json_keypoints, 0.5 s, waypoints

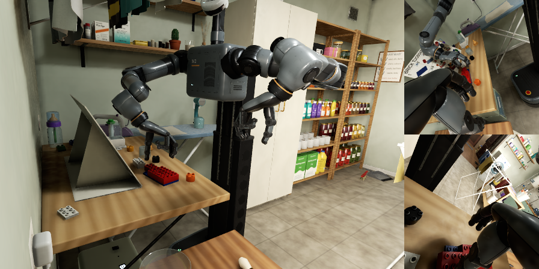R 430 131 68, 0 15 -99, -91 41 6, 74, tips 17 1 125, 28 90 125, 6 92 125, -13 41 66. L 315 459 195, 1 0 -100, -24 97 0, 43, tips 17 -17 124, 26 -76 125, 6 -76 125, -13 -41 67. Base. Camera 854 853 347, -64 -74 -23, -76 65 5
{"right": {"points": [430.3, 112.4, 186.5, 473.2, 111.6, 65.0, 387.7, 149.7, 70.8], "thumb": [16.5, 0.6, 125.3], "index": [27.5, 90.1, 125.0], "middle": [5.6, 91.7, 124.6], "ring": [-13.1, 40.5, 66.4]}, "left": {"points": [313.7, 459.4, 314.9, 307.0, 489.8, 194.8, 322.2, 428.5, 195.1], "thumb": [16.5, -16.6, 123.6], "index": [26.2, -76.1, 124.6], "middle": [5.6, -76.2, 124.7], "ring": [-13.1, -40.5, 66.5]}, "base": [0.0, 0.0, 0.000]}

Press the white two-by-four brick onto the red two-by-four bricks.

{"right": {"points": [440.3, 88.2, 184.9, 452.8, 65.7, 61.8, 428.6, 136.0, 69.2], "thumb": [17.1, 11.7, 123.9], "index": [26.3, 78.5, 124.5], "middle": [5.6, 78.5, 124.2], "ring": [-13.2, 40.1, 66.0]}, "left": {"points": [313.9, 458.4, 315.3, 307.1, 488.9, 195.2, 322.3, 427.6, 195.4], "thumb": [16.5, -16.0, 123.6], "index": [26.4, -75.6, 124.5], "middle": [5.6, -76.0, 124.7], "ring": [-13.3, -40.5, 66.6]}}
